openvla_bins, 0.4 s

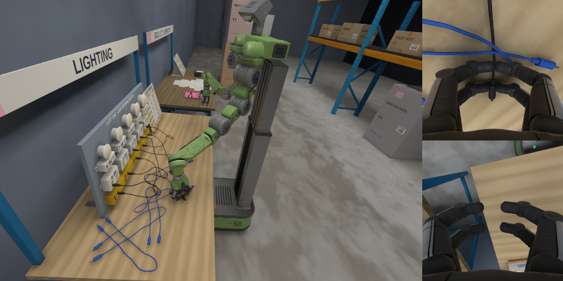R -55 -336 1853, -10 84 53, -16 52 -84, 22, tips 18 -19 131, 18 19 131, -18 19 131, -18 -20 131. L -166 304 1092, -1 80 59, 80 -35 49, 0, tips 18 9 132, 18 -5 132, -18 -12 130, -18 12 130. Base. Camera 1636, 10 -84 -54

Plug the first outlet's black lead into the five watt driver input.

128 128 128 128 128 128 45 128 128 128 128 128 128 128 128 128 128 128 128 127 124 125 128 128 128 0 128 122 123 128 136 121 128 136 121 128 120 122 128 128 128
